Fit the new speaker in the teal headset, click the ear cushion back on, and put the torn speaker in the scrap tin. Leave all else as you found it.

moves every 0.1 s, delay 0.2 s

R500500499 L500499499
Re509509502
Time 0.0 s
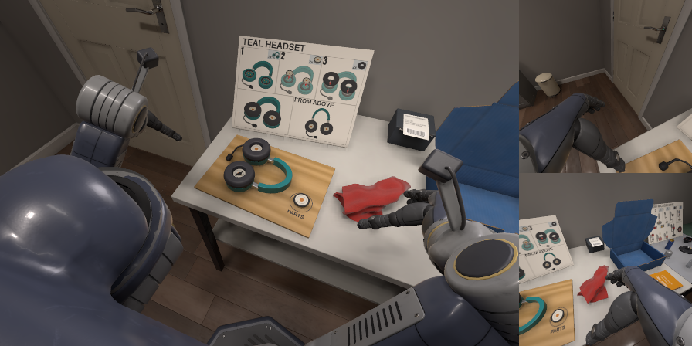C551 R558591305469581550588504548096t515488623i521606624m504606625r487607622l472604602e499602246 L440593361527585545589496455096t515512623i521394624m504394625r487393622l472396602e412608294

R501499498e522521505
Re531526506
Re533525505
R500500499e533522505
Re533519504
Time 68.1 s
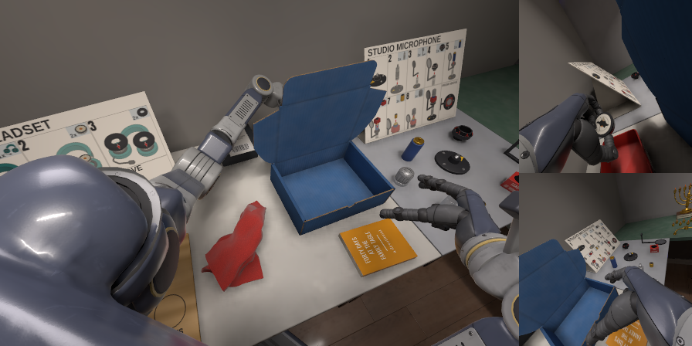C551 R568590311453558567582500558096t515488623i523604625m506606626r490540566l479540559e537628239 L550623412552585505422549460020t518477606i517428607m506455563r490457556l478458551e466602334

L502524499500501499500e508501499
L501522499e508502499
L500519499500500500500
L500515498
L500511498
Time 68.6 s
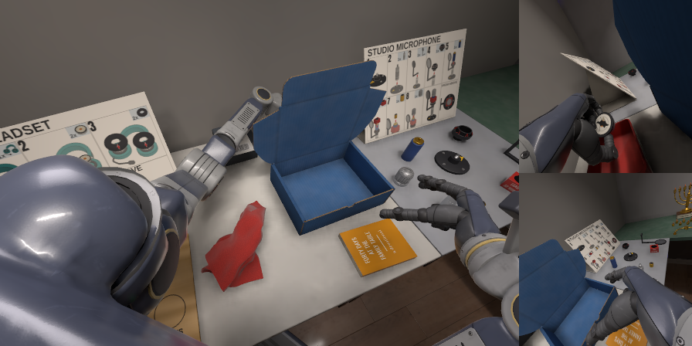C551 R568590311453557567582500558096t515488623i523604625m506606626r490540566l479540559e537628239 L551633412553585503422550461020t518477606i517428607m506455563r490457556l478458551e468603334

L500507498t500493498i501508497
L500503499t500498499i500503499
Lt500501500i500499500
Lt500502500i500498500
Lt499503500i500497500
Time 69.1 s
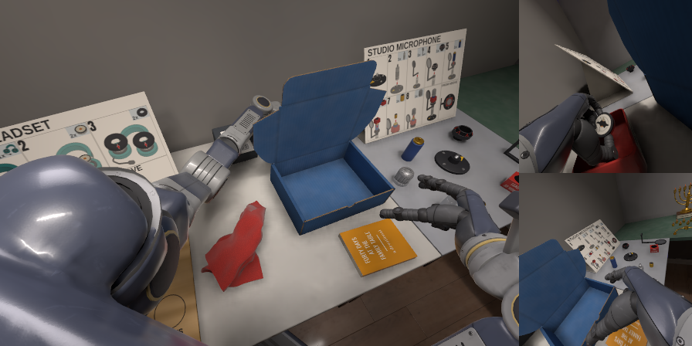C551 R568590311453558567582500558096t515488623i523604625m506606626r490540566l479540559e537628239 L551639411552585503422550461021t518478606i517428607m506455563r490457556l478458551e470603333

Lt498504500i500496500
Lt498505500i499496500m500501505r500502504l501502504
Lt499503500m500500506l500501503
Lm500500506r500502507l501502506
Lm500500506r500500504l500501503
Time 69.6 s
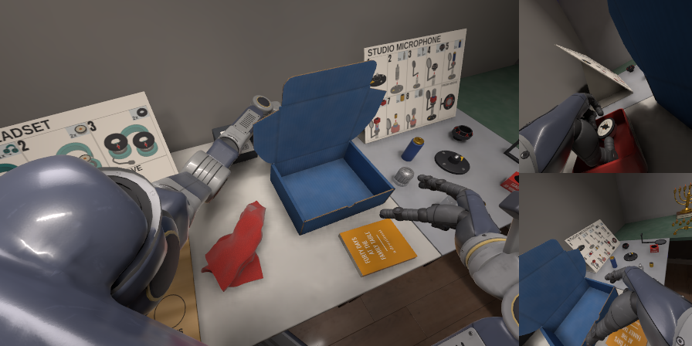C551 R568590311453557567582500558096t515488623i523604625m506606626r490540566l479540559e537628239 L551639412552585503422550461029t516483607i517423607m506456566r490458558l478459553e470603333

Lm500501505r500500504l500500503
Lm500501504r500500502l500500502
Lr500500502
L500496498r500500502
L500483498l501500501
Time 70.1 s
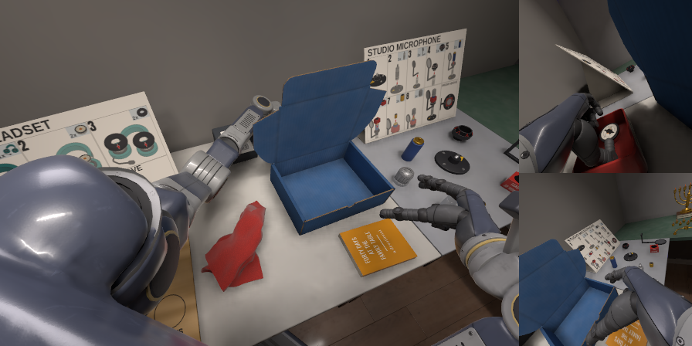C551 R568590311453558567582500558096t515488623i523604625m506606626r490540566l479540559e537628239 L551639412552585503422550461029t516484607i516422607m506456573r490459564l478460557e470603333

L500470498t499504504i499496505r500501501
L499465497499500500500t499508512i499489517
L497467495496499500500t500511515l500501501
L495475492491498501500t500508511
L494482490486497501500
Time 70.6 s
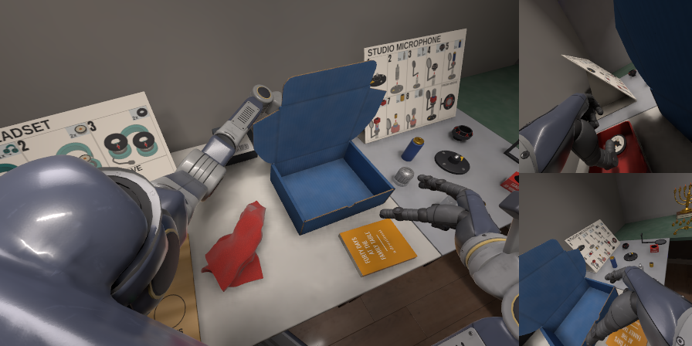C551 R568590311453557567582500558096t515488623i523604625m506606626r490540566l479540559e537628239 L551628411552585503422549461036t516487612i515416616m506457574r490460566l479460559e467603334

L493485488484496500500
L491487487483496500500e489496503
L491487487483496501500t499501500e489494503
L491486487484496501500
L492487487484496500500
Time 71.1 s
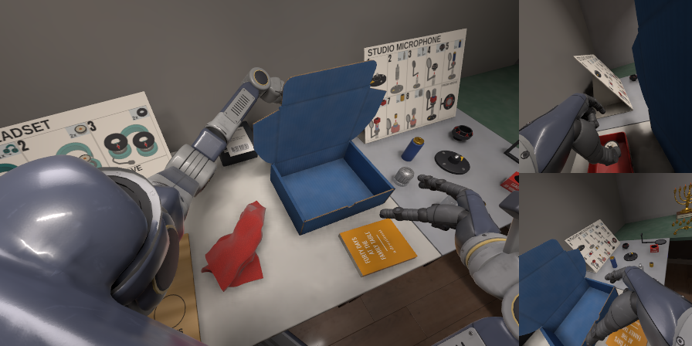C551 R568590311453557567582500558096t515488623i523604625m506606626r490540566l479540559e537628240 L547617405552583482425534443046t516495623i515411624m506457574r490460566l479461560e460600336

L492487486483496500500
L491487486483496501500
L491488487483496501500
L492488487484496500500
L492488487485496500500
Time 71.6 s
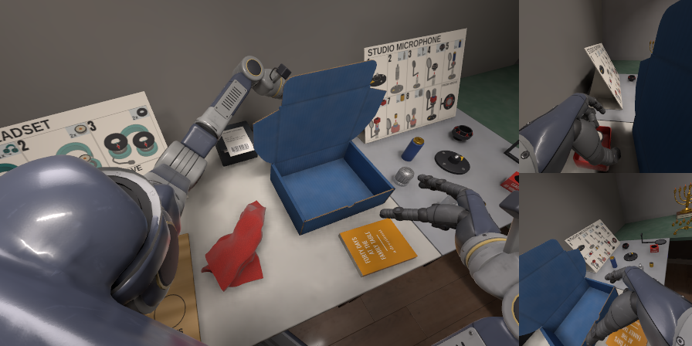C551 R568590311453557567582500558096t515488623i523604625m506606626r490540566l479540559e537628240 L542610397554575461430513429047t515496623i515411624m506457574r490460566l479461560e456599336

L495492491490498501500
hold
hold
hold
hold
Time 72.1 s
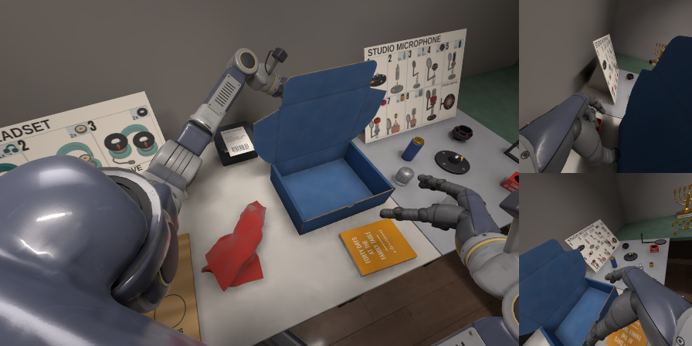C551 R568590311453558567582500558096t515488623i523604625m506606626r490540566l479540559e537628240 L539606393555567451434499425047t515496623i515411624m506457574r490460566l479461560e455598336

hold
hold
hold
hold
hold
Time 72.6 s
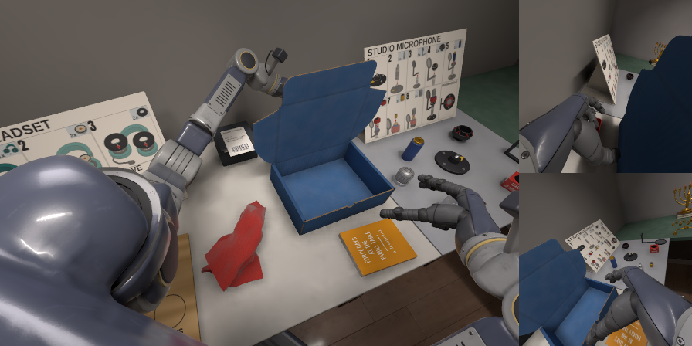C551 R568590311453558567582500558096t515488623i523604625m506606626r490540566l479540559e537628240 L539606393555567450434499425047t515496623i515411624m506457574r490460566l479461560e455598336

hold
hold
hold
hold
hold
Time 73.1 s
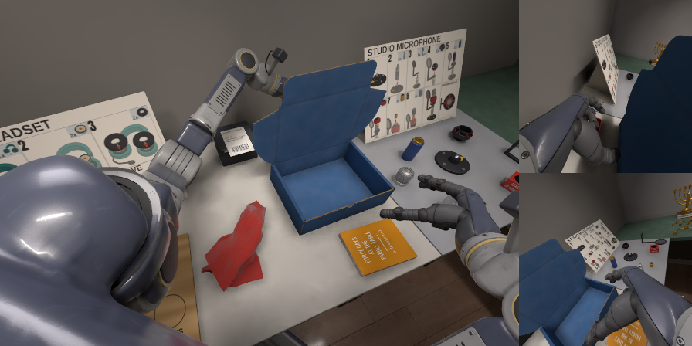C551 R568590311453558567582500558096t515488623i523604625m506606626r490540566l479540559e537628240 L539606393555567450434499425047t515496623i515411624m506457574r490460566l479461560e455598336

done
